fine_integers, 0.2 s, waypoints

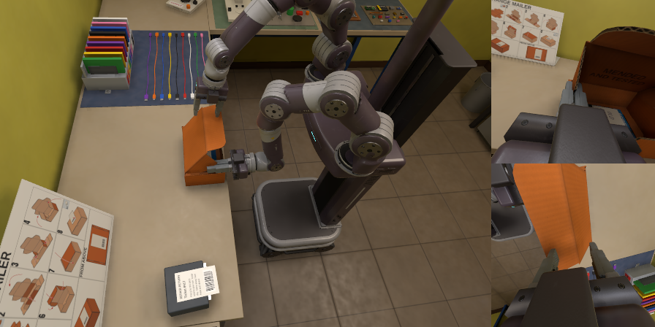R 495 -54 978, 18 2 -98, 98 3 18, 62. L 492 95 861, 100 3 -5, 3 -100 1, 6. Base. Camera 523 641 1709, -15 -54 -83, -99 13 10
49467,-5402,97778,21065,21686,2132,6192,49220,9486,86089,-22670,-492,-21501,611,0,0,0

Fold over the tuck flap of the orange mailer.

49681,-5430,94894,21152,21767,1853,6187,49296,9483,86198,-22681,-517,-21503,6,2,9,-1
